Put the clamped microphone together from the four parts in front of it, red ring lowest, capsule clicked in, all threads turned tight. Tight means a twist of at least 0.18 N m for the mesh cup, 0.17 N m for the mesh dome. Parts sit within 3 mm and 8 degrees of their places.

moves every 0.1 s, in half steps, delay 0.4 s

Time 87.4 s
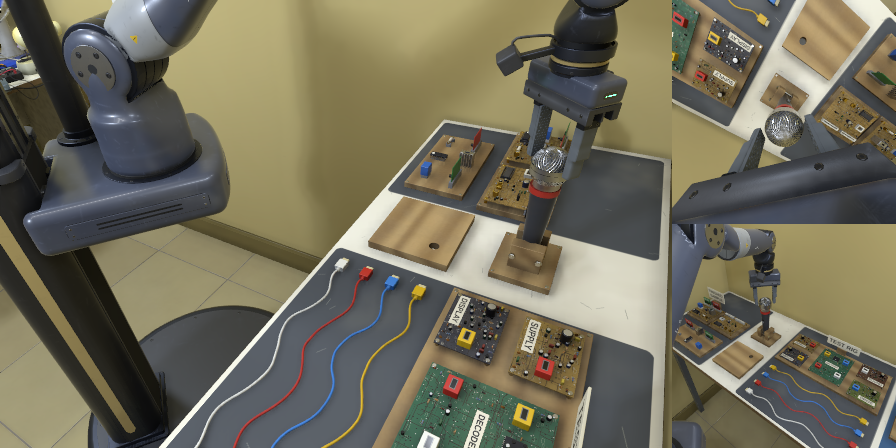C538 R570582380501600500466501594060e491497397

R498498500500400500500
R498498499500410500500
R498500499500436500500
R498498500500470500500
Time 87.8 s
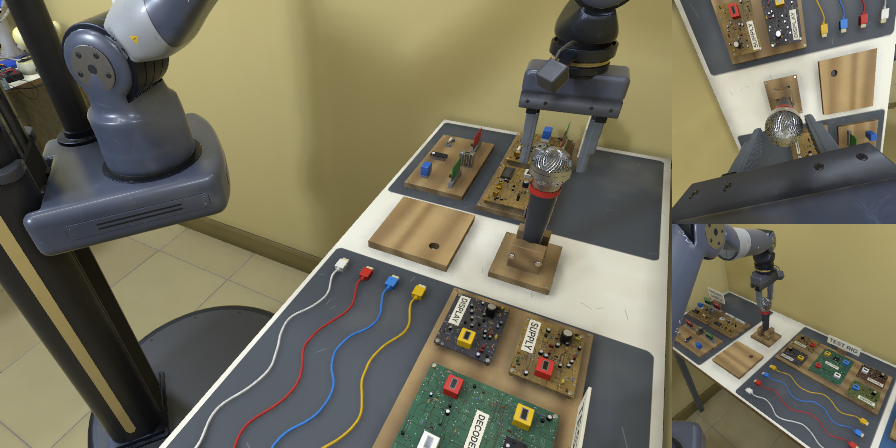C538 R570582380501600500406501533060e491497397

R498498500
hold
hold
R496498501500500498486
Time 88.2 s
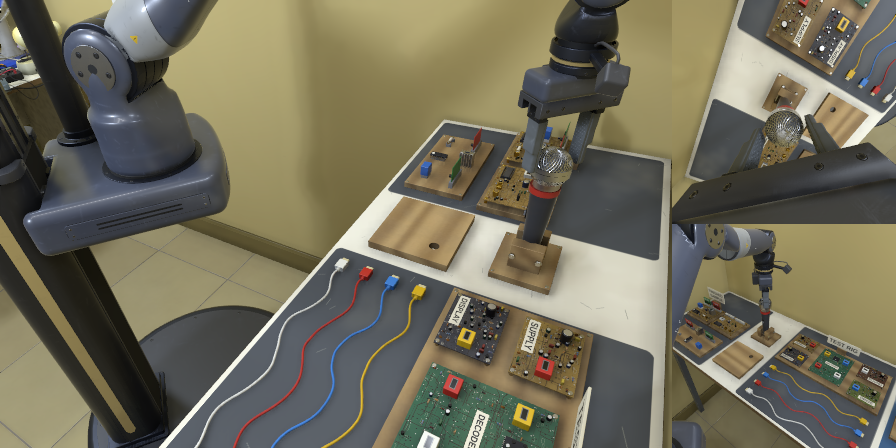C538 R570582379501600500404501471060e491497397

hold
R498498500
hold
R498498499500518500500
R498498499500548500493
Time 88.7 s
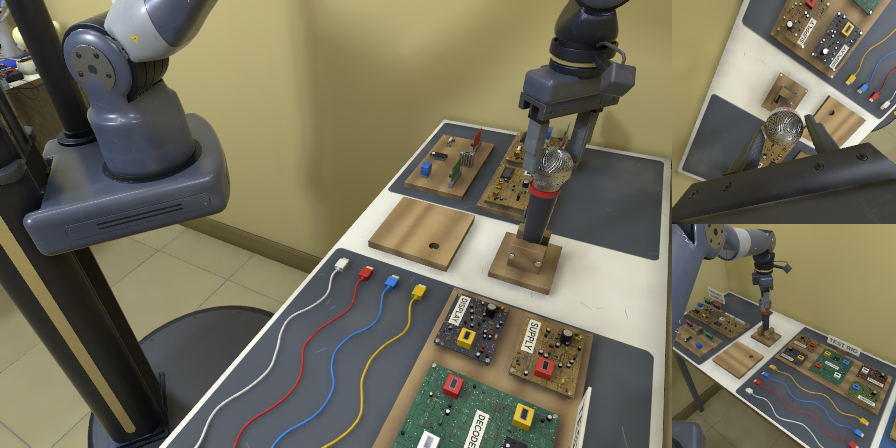C538 R570582380501600500405501468055e491497397

R498498500500576500504
R498498500502594500500
R498498500502600500500
R498498499500600500500
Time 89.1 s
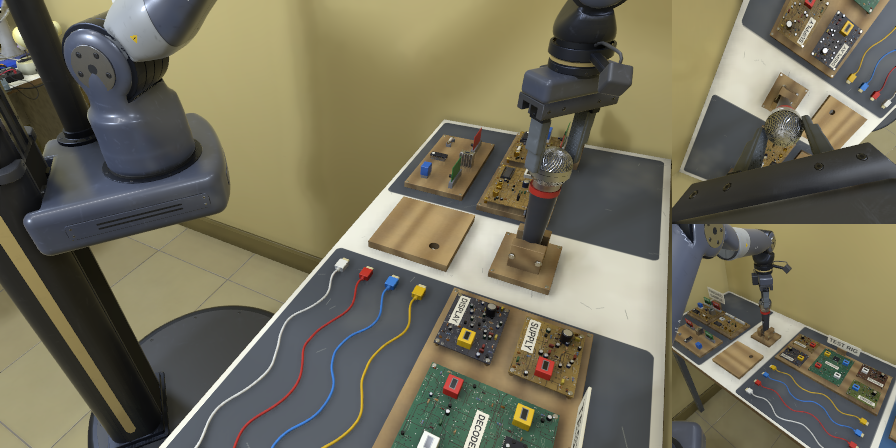C538 R570582380502600499404501472051e491497397

R498498499500602500500
R496498499500602500500
R496498501500602500500
R496498501500602500500
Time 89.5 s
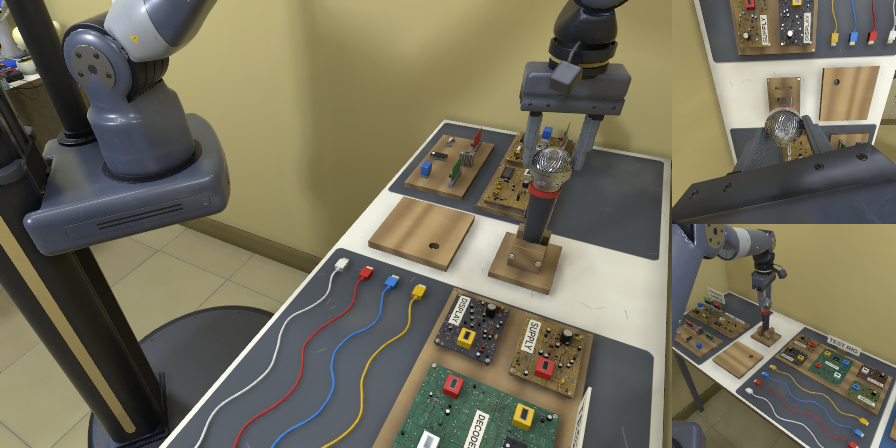C538 R570582380501600500404501527051e491497397

R496498501500602500500
R496498501502602500500
R496498501502604500500
R496498501500602500500
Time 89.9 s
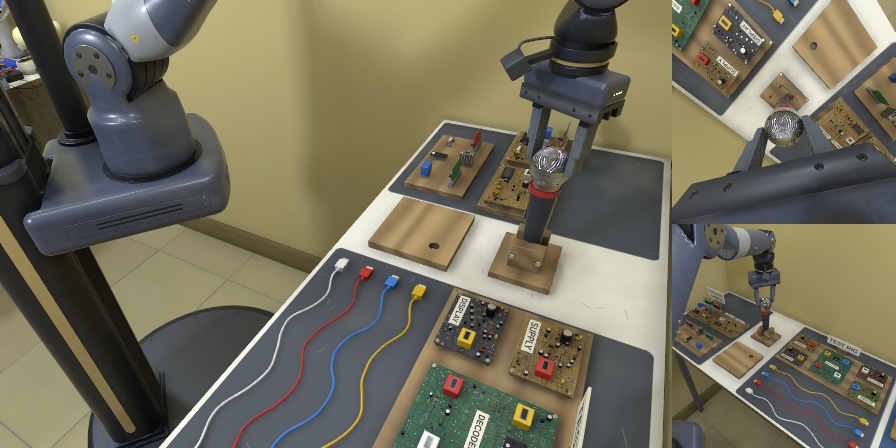C538 R570582380501600499457501590051e491497397

R496498501500600500500
R496498501502604500500
R496498501502602500500
R496498501502602500500
